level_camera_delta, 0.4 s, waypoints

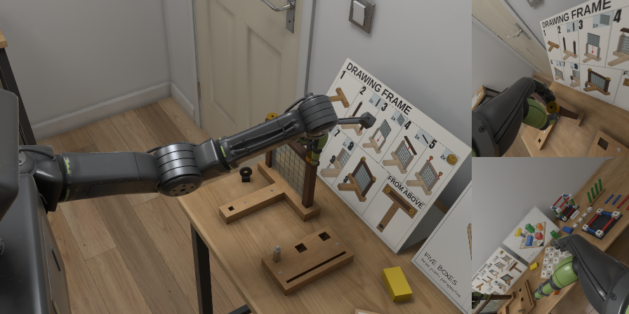R 168 703 340, 17 37 91, 92 27 -28, 96, tips 15 -12 123, 21 106 124, 4 106 125, -13 107 122, -28 104 102. L 171 851 937, 1 100 0, -4 0 -100, 25, tips 15 -27 124, 23 -66 125, 7 -67 125, -10 -40 65, -21 -39 59. Base. Camera 1052, -1 68 74, 100 1 0

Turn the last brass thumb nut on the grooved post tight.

R499500501500500500500 L498500500500582500483t502483495i499508498m499511496r500500495l501500496 B500500500
